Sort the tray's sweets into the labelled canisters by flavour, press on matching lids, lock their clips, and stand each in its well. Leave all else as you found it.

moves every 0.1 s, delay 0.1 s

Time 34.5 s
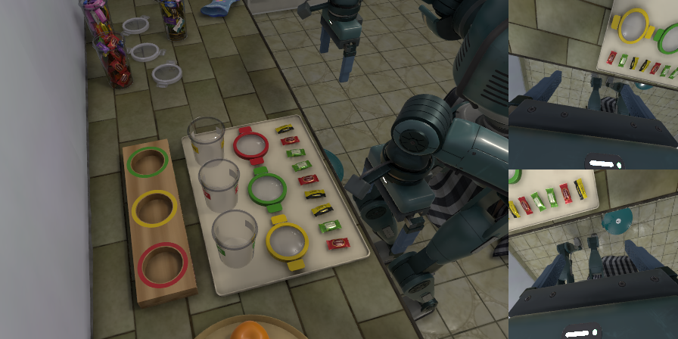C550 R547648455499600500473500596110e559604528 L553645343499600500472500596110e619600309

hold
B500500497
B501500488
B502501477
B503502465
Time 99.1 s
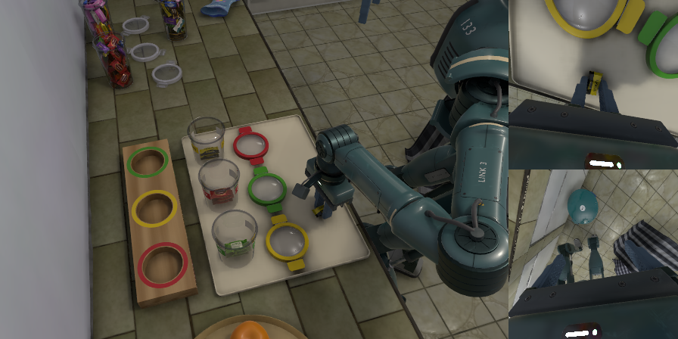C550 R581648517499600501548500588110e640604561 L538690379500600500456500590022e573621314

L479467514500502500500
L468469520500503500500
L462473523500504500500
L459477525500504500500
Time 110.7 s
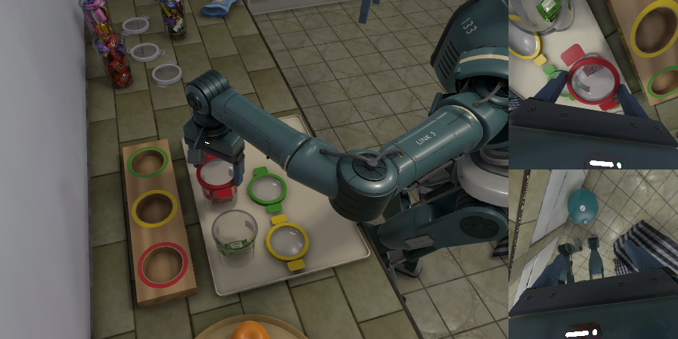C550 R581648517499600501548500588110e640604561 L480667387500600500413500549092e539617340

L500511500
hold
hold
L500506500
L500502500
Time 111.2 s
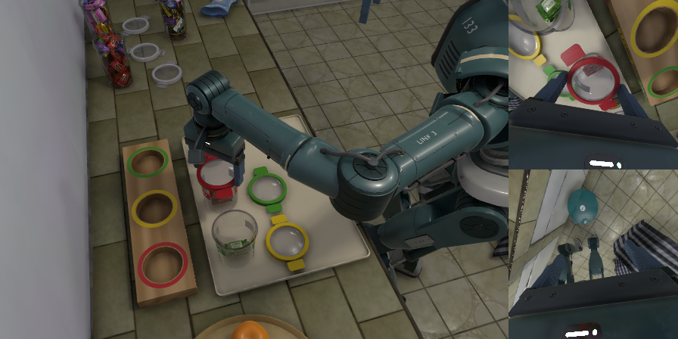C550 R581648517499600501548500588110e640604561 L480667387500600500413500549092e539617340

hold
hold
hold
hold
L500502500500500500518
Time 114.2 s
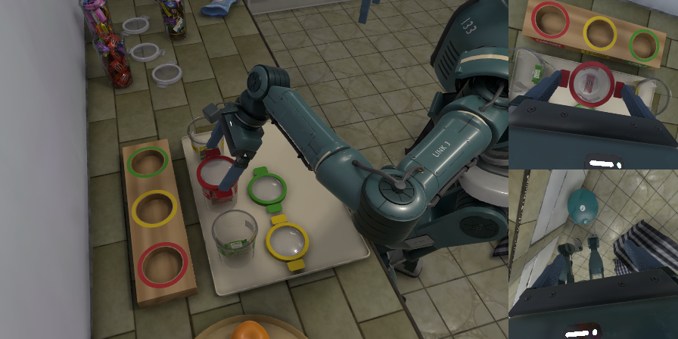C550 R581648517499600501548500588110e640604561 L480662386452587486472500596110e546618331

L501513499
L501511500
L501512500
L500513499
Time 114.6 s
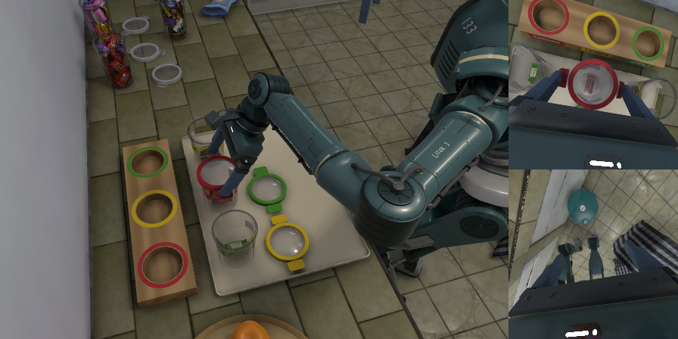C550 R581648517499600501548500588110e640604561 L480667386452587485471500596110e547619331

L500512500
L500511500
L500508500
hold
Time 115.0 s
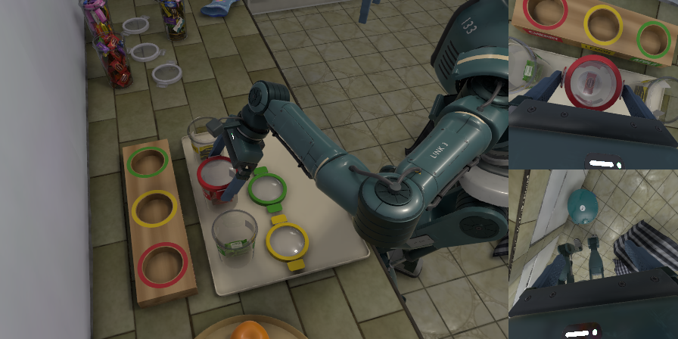C550 R581648517499600501548500588110e640604561 L480671386452587485471501596110e546620331

hold
L500501499500500500490
L500501500500500500490
L499501500500500500490
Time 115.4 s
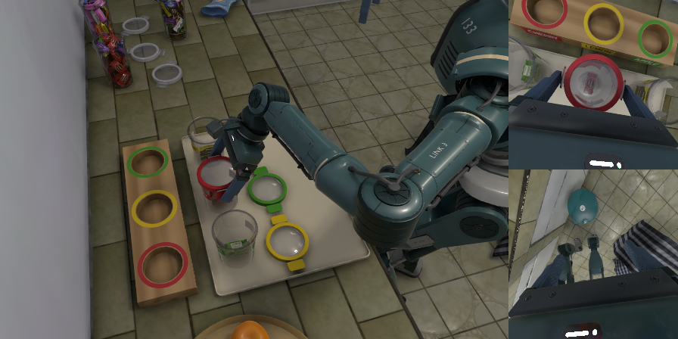C550 R581648517499600501548500588110e640604561 L480671386452587485472501596105e547620331

L499500500501500500460
L500500500501500500490
L500500500500500500490
L500500500500500500490
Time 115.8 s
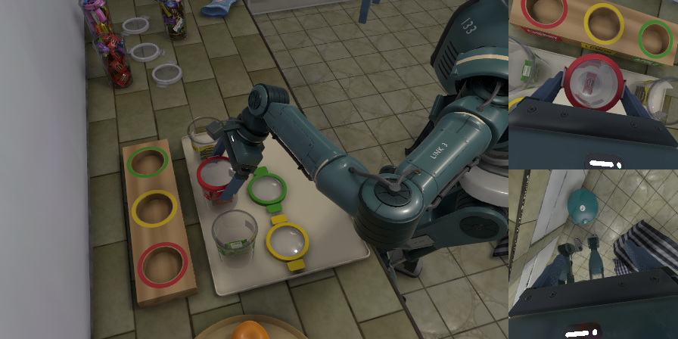C550 R581648517499600501548500588110e640604561 L480672386452587486472500596098e547620331

L500500500500500500490
hold
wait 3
Re501500500 L500487500e500494500
L498474498
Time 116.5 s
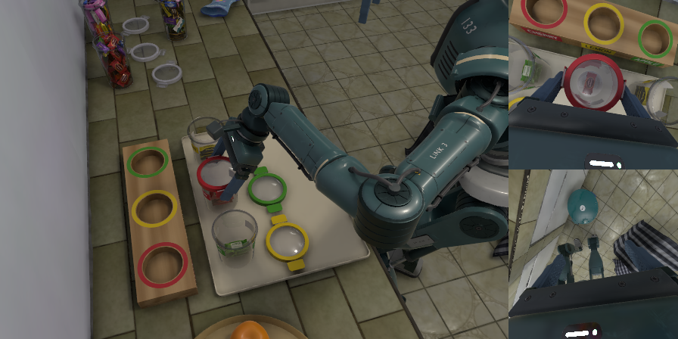C550 R581648517499600501548500588110e640604561 L480670386452587486472500596098e547619330

L492467489
L486468477
L479480466
L475492459
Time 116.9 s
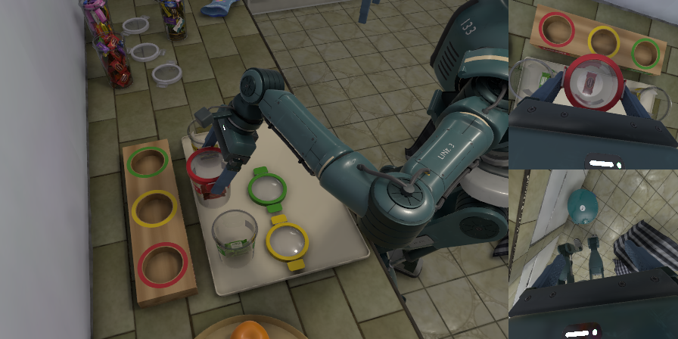C550 R581648517499600501548500588110e640604561 L474657377452587486472500596098e549617328

L473499456
L472500457
L473500457
L474500457
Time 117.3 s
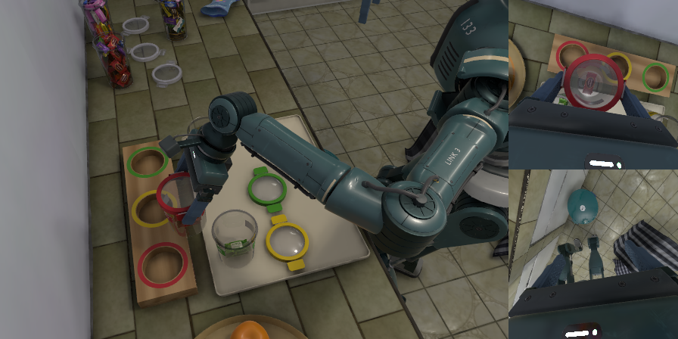C550 R581648517499600501548500588110e640604561 L462657358452587486472500596098e552618326

L475500460
L478502466
L485507478
L492511489
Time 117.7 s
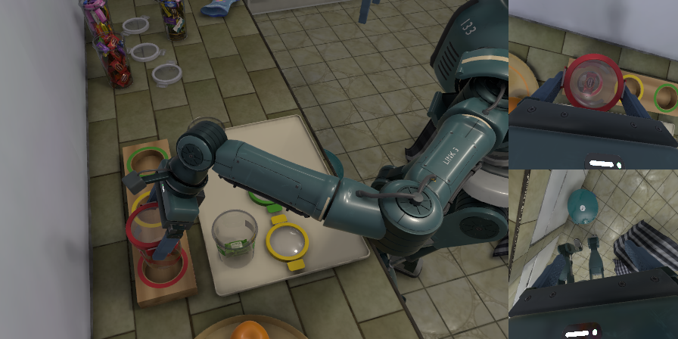C550 R581648517499600501548500588110e640604561 L453659343452587486472500596098e551619327

L497508496
L500503499
hold
hold
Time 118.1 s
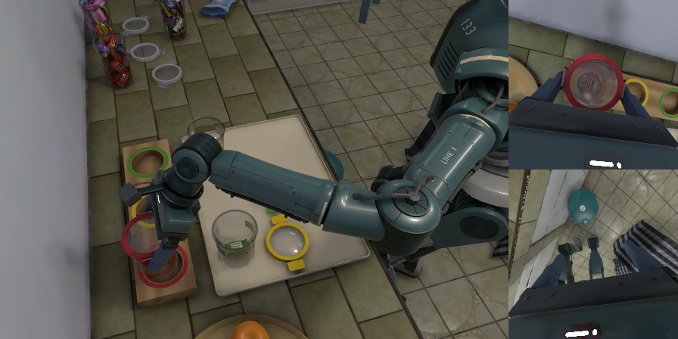C550 R581648517499600501548500588110e640604561 L453661342452586486472500596098e550619327

hold
L501501501
L502503502
L502505502
L502505501
L501505501
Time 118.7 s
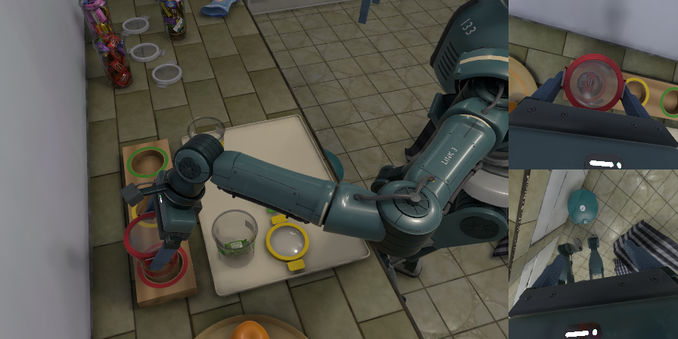C550 R581648517499600501548500588110e640604561 L453662343452586486471500596098e551619327

L501504500
L500504500
L500505500
L500505500
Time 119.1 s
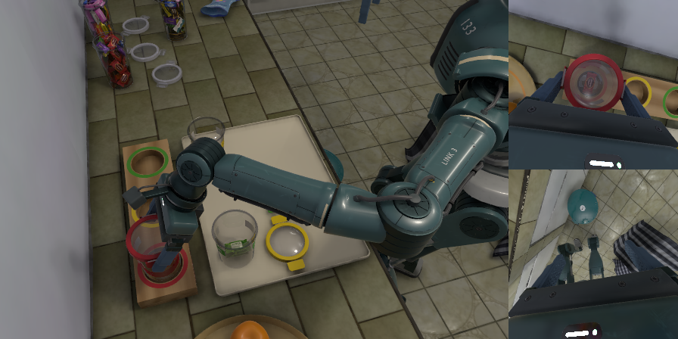C550 R581648517499600501548500588110e640604561 L453665343452586486471500596098e551620327

L500505500
L501505500
L501505500
L500505500
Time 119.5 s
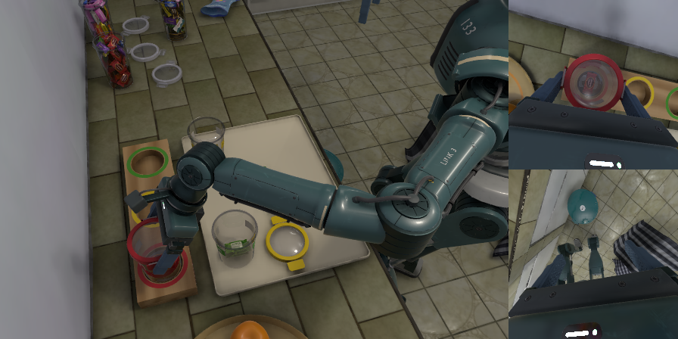C550 R581648517499600501548500588110e640604561 L454667343452586486472500596098e551620326

L500505500
L500505500
L500505500
L500505500
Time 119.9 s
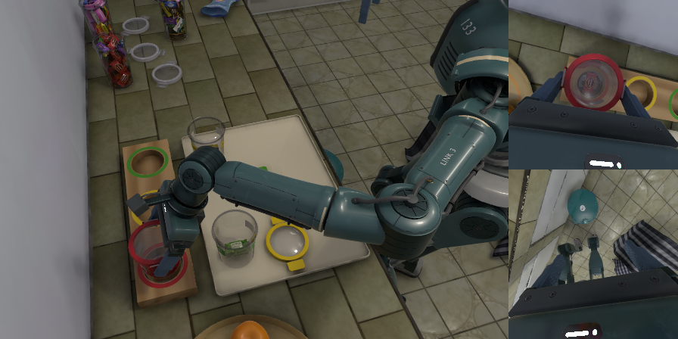C550 R581648517499600501548500588110e640604561 L454669343452586486471500596098e551620326

L500505500
L500500500
hold
hold
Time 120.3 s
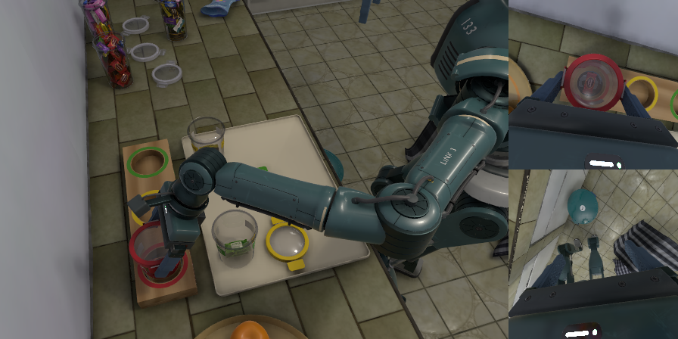C550 R581648517499600501548500588110e640604561 L454669343452586485471500596098e551620326

hold
hold
hold
L500500500500500500512
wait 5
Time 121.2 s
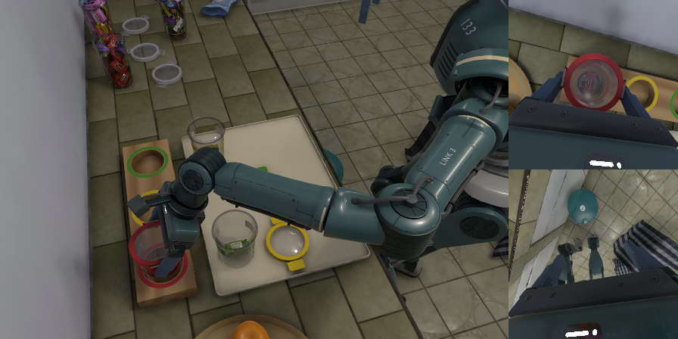C550 R581648517499600501548500588110e640604561 L454669343452586485471500596106e551620326

hold
hold
L501493500
L504480501
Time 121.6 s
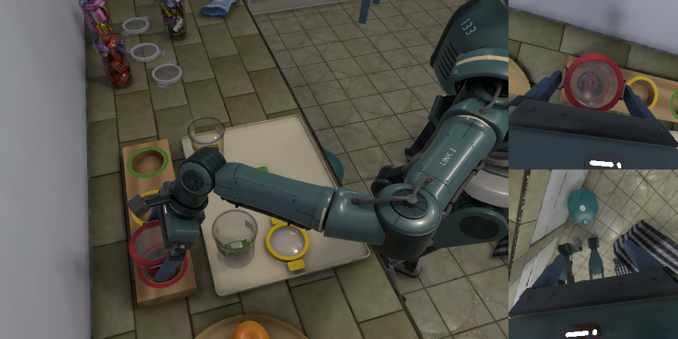C550 R581648517499600501548500588110e640604561 L454668343452586486471500596110e551620326

L514474504501497498500
L528479507503493494500
L541488510505490491500
L549497511507488490500
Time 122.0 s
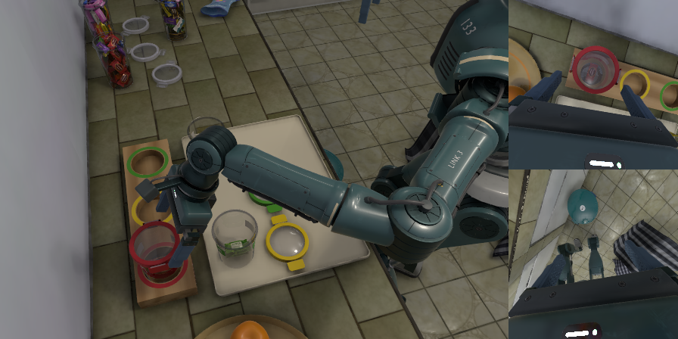C550 R581648517499600501548500588110e640604561 L465660346460590485463498593110e555619323

L552502512507487489500
L553503513507486488500
L553503513507486488500
L553503513508486488500
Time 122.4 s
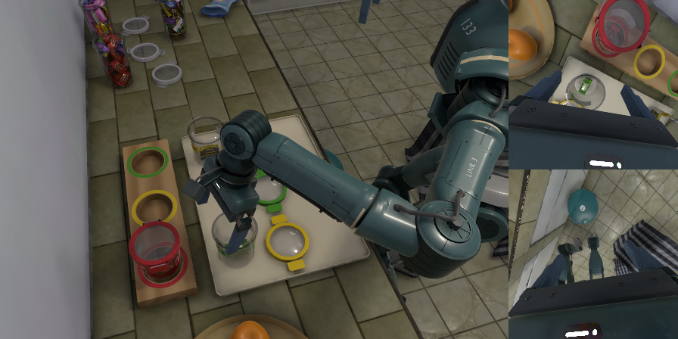C550 R581648517499600501548500588110e640604561 L488660351477597489445496583110e563621318

L552504513508487488500
L548507513507487488500
L543514512506486489500
Re500500500 L537524510506486491500e517506493
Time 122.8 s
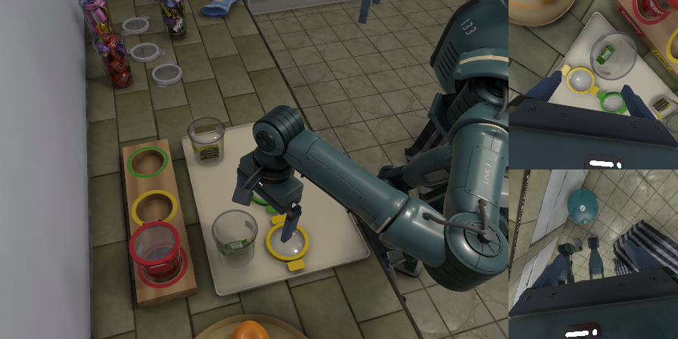C550 R581648517499600501548500588110e640604561 L508664356494600496429498570110e571621314

L528533507504487494500e516506494
L517540504502489497500e511502496
L509539502501492499500e507501498
L503530501501494500500
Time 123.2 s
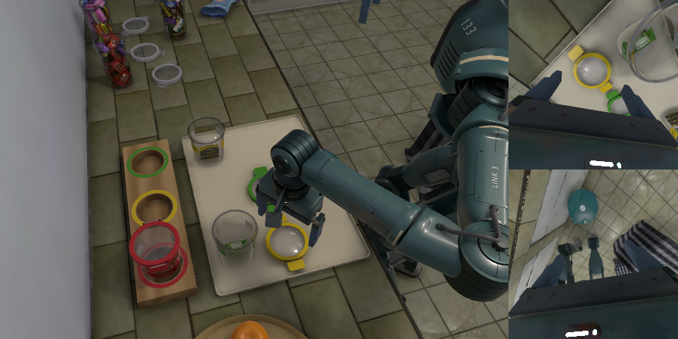C550 R581648517499600501548500588110e640604561 L517680359500600500418500558110e576623313

L500517500
L500507500500499500500
hold
hold
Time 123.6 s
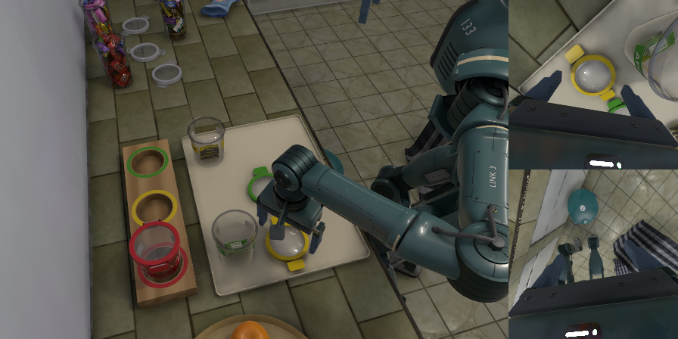C550 R581648517499600501548500588110e640604561 L517684359500600500417500555110e576623313

hold
L500508500
L501517500
L501519500499499500500
L500515501
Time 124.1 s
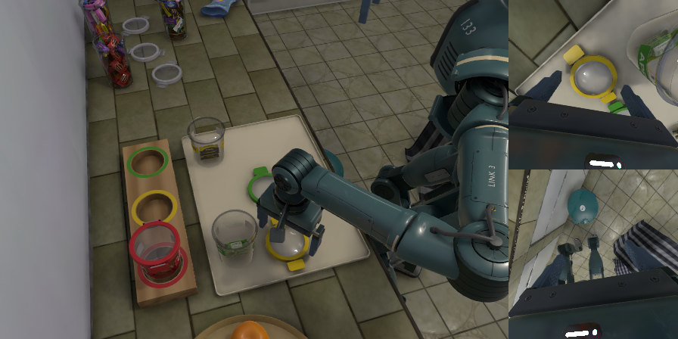C550 R581648517499600501548500588110e640604561 L517689359500600500416500555110e575623313

L500508501
L501503500
hold
L500500500
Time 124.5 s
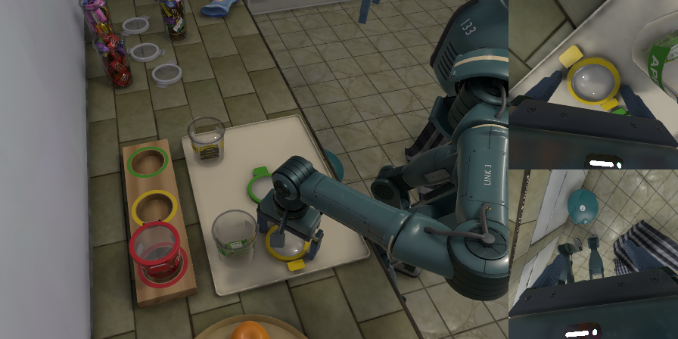C550 R581648517499600501548500588110e640604561 L517692359500600500416500554110e575623313

L499500500500500500460
L500500500500500500460
L500500500500500500460
L500500500500500500460
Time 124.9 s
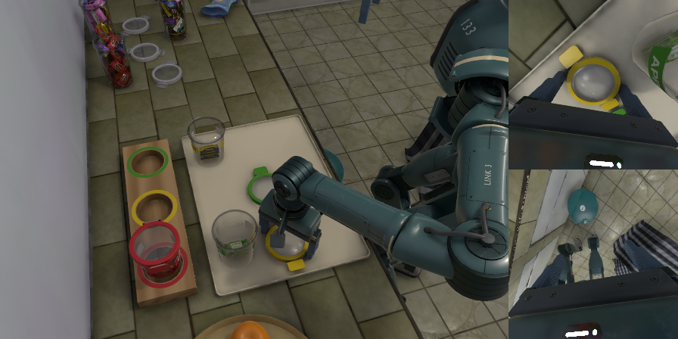C550 R581648517499600501548500588110e640604561 L517692359500600500416500554093e575623313

L500500500500500500490
L500500500500500500490
L500497500500500500490
L500485501
L499472503
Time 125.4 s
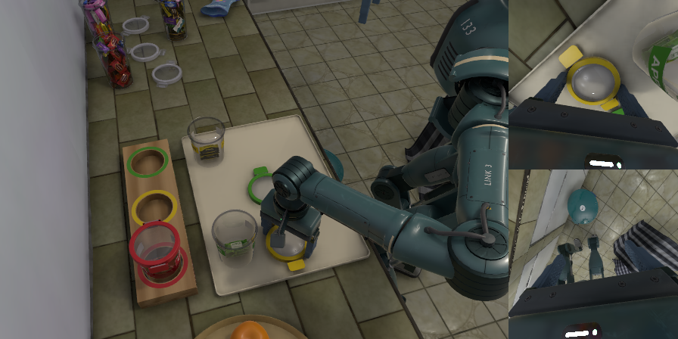C550 R581648517499600501548500588110e640604561 L517691359500600499416500554092e575622313

L497462512
L494457523
L491457532
L489462537
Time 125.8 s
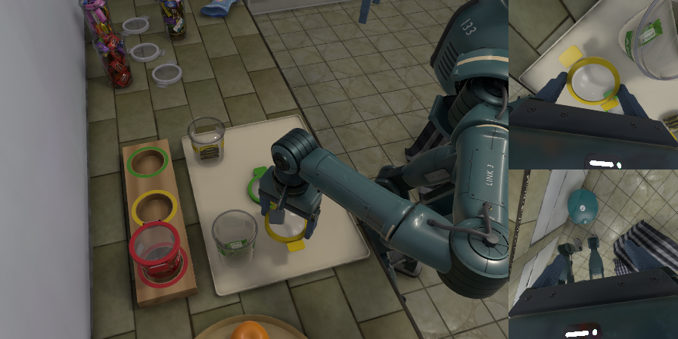C550 R581648517499600501548500588110e640604561 L515674366500600500416500554092e568622316

L483469541
L476475542
L470485542e459488533
L465494541
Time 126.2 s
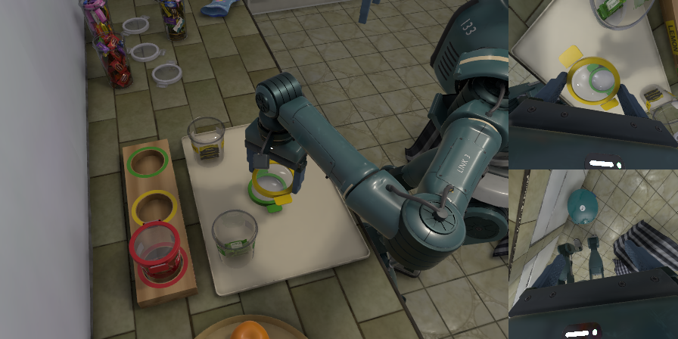C550 R581648517499600501548500588110e640604561 L507661384500600500416501554092e550618328

L461498539
L461500539
L461501539
L461501539
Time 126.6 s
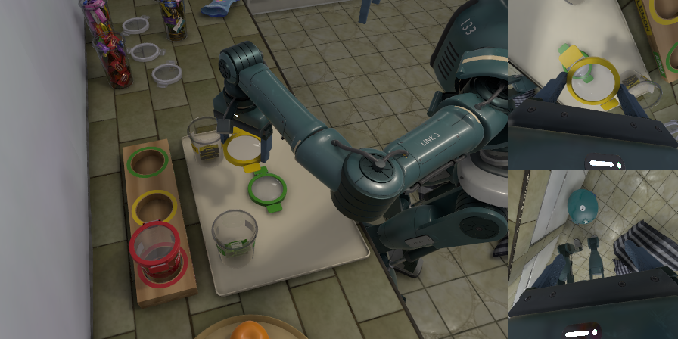C550 R581648517499600501548500588110e640604561 L490660401501600499416501554092e535614346

L462501537
L465501533
L473501526
L481502517
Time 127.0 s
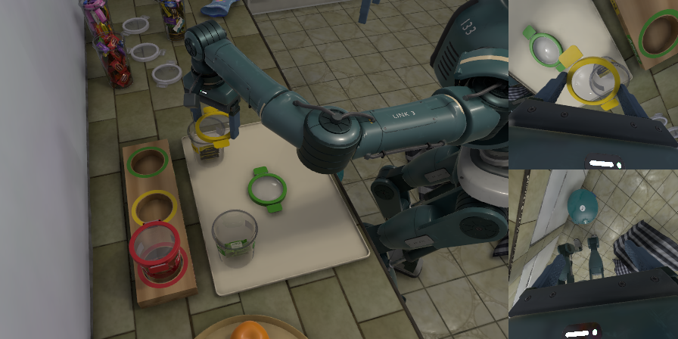C550 R581648517499600501548500588110e640604561 L475660417501600500416501554092e526613366

L490502508
hold
hold
hold
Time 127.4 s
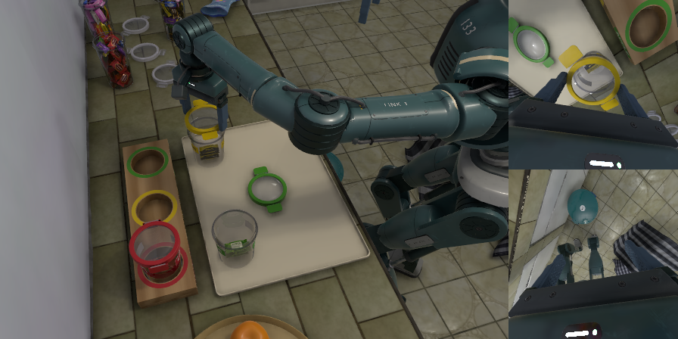C550 R581648517499600501548500588110e640604561 L472660420500600500416500554092e526614369

L499504501496500502500
L499507503492500505500e499496507
L500509504492500505500
L501509502494500504500
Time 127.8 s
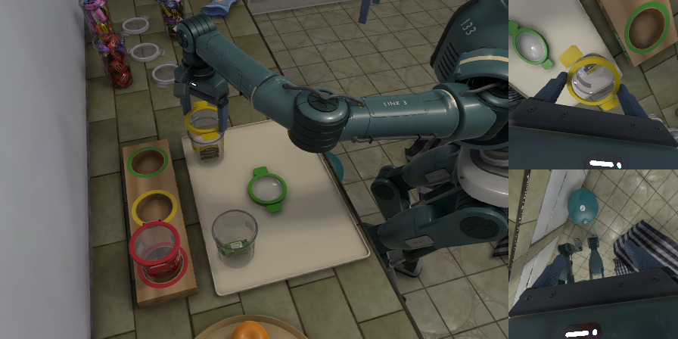C550 R581648517499600501548500588110e640604561 L471662421495600492416500554092e525613371

L501507500
L500504499499500501500
L499502498
L498502496501500500500
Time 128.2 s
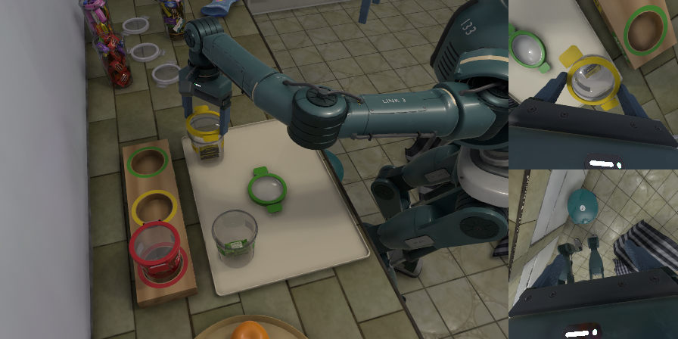C550 R581648517499600501548500588110e640604561 L471665421493599488416500554092e525613371

L498502497504500498500
L499504499507500495500
L500504500507500495500
L500504500507500496500
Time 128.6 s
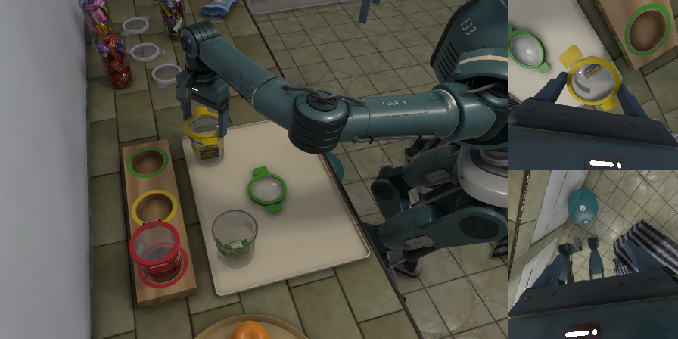C550 R581648517499600501548500588110e640604561 L471666420497600495416500554092e525615369

hold
L500501500501500499500
hold
hold
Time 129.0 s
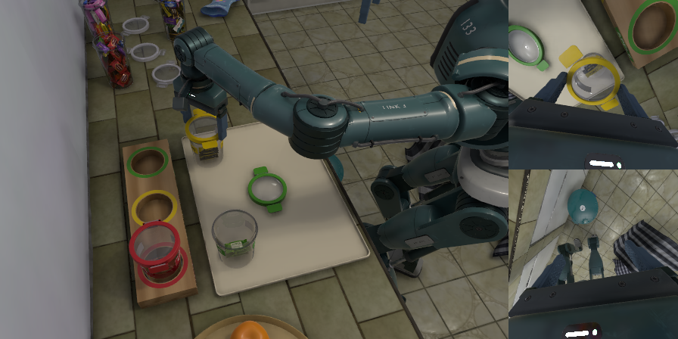C550 R581648517499600501548500588110e640604561 L471667420500600500416500554092e525616369

L500503500
L500506500
L500508500
L500510500
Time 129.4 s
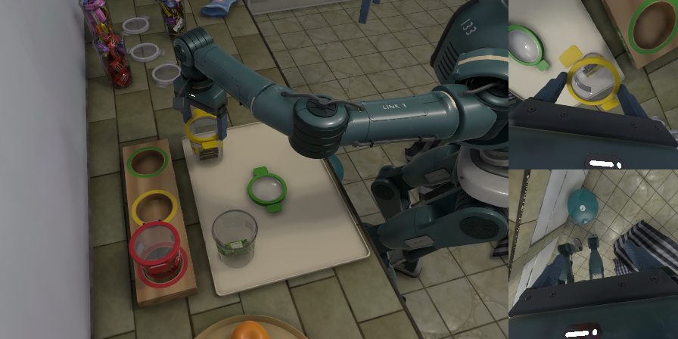C550 R581648517499600501548500588110e640604561 L471667420500600500416500554092e525616369

L500510500
hold
L500505500
L500502500
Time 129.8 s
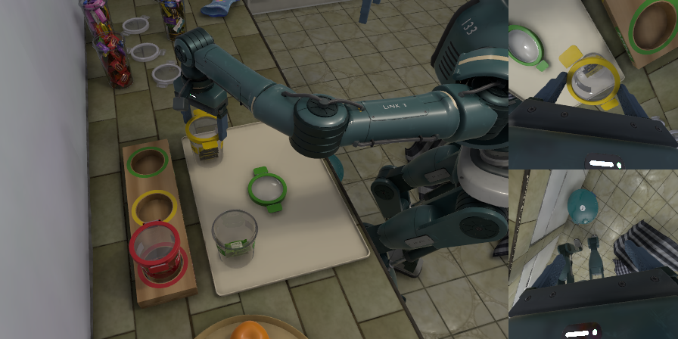C550 R581648517499600501548500588110e640604561 L471667420500600500416500554092e525616369

L500501500
hold
hold
L500501500500500500518
hold
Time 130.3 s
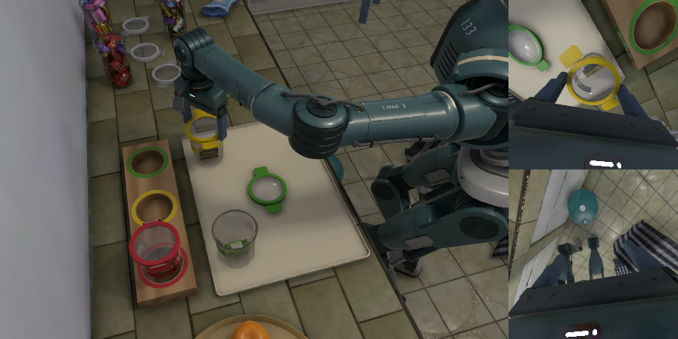C550 R581648517499600501548500588110e640604561 L471668420500600500416500554095e525616369

hold
hold
hold
hold
L501495500500503500500
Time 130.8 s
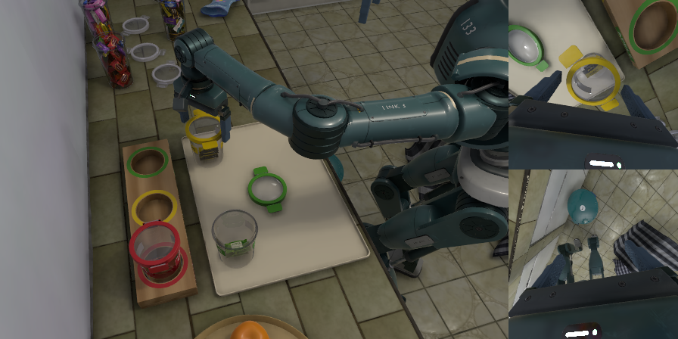C550 R581648517499600501548500588110e640604561 L471668420500600500416500554110e525616369

L502486501500508500500
L502484501498512502500
L500491500496514506500
L499498499494514509500
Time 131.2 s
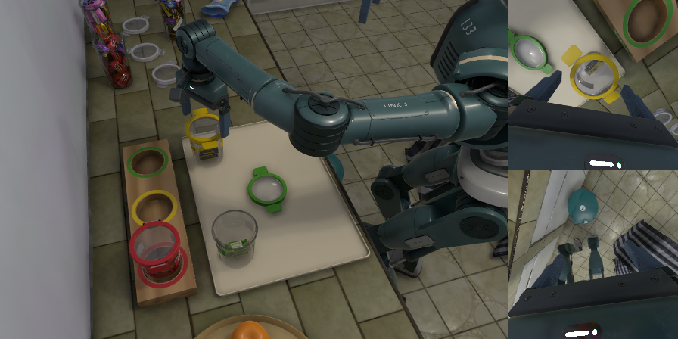C550 R581648517499600501548500588110e640604561 L471663420495600497426499567110e526614368

L499500498494513509500
L499499499494513509500
L498498499494513510500
L499499500493513510500
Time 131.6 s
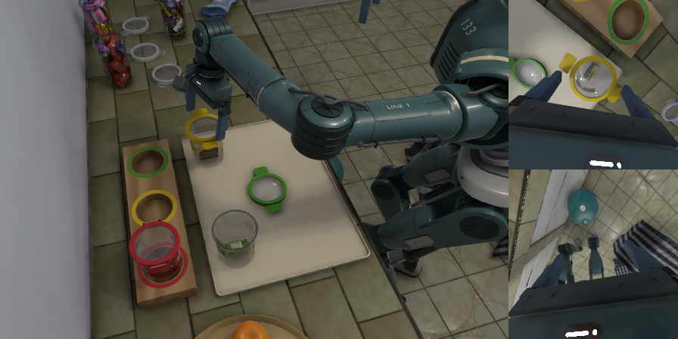C550 R581648517499600501548500588110e640604561 L471662420479597490441496581110e527613365

L499499500493513509500
L499499500494513509500
L499499499494513509500
L499499500494513510500
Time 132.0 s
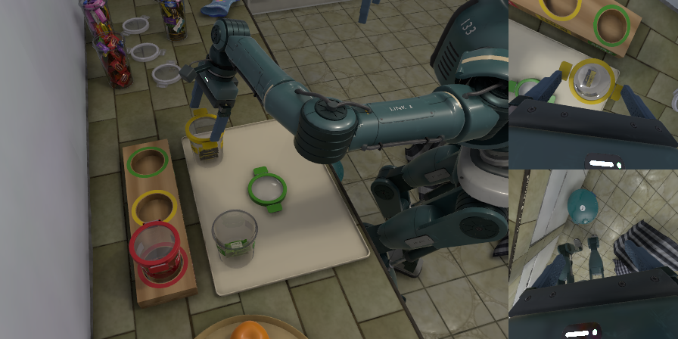C550 R581648517499600501548500588110e640604561 L470662420463592486459497591110e528612362

L499499501494513510500
L500499501495510507500
hold
hold
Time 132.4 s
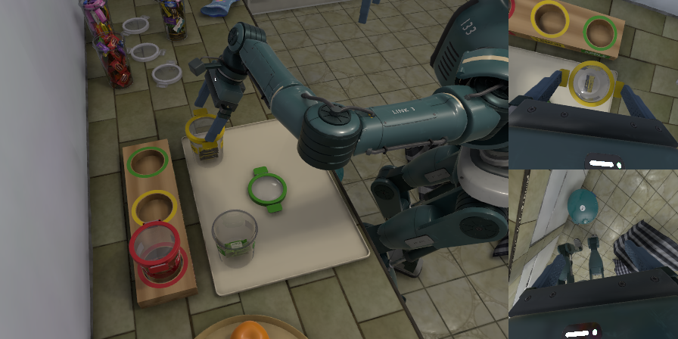C550 R581648517499600501548500588110e640604561 L470661420452587486473500596110e528612360

hold
L500507499500497500500
L500513498500494500500
L500513499
